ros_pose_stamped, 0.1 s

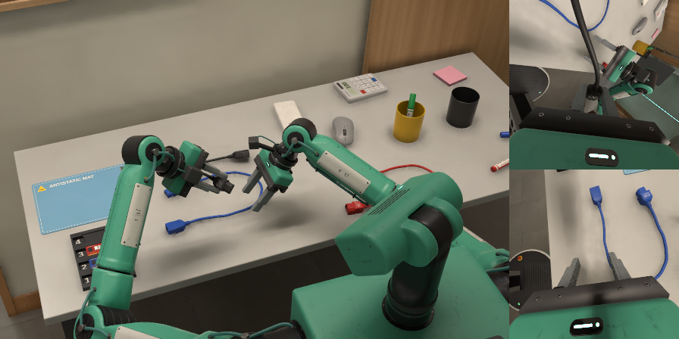R 684 51 77, -1 56 -83, 100 4 1, 56. L 629 152 213, 1 -76 -65, 35 -61 71, 27. Base. Camera -504 445 1349, 69 -23 -68, -31 -95 1
right_pose: {position: {x: 0.6837, y: 0.0514, z: 0.0774}, orientation: {x: -0.662, y: -0.689, z: -0.209, w: 0.209}}
right_gripper: {position: 0.0564}
left_pose: {position: {x: 0.6291, y: 0.1523, z: 0.2125}, orientation: {x: 0.893, y: 0.164, z: -0.070, w: 0.413}}
left_gripper: {position: 0.0274}
base: {forward: 0.0000, left: 0.0000, turn_left: 0.000}

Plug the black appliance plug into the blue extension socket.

right_pose: {position: {x: 0.6935, y: 0.1032, z: 0.0752}, orientation: {x: -0.653, y: -0.698, z: -0.205, w: 0.212}}
left_pose: {position: {x: 0.6309, y: 0.2036, z: 0.2260}, orientation: {x: 0.895, y: 0.106, z: -0.052, w: 0.429}}
left_gripper: {position: 0.0000}
base: {forward: 0.0000, left: 0.0001, turn_left: 0.000}
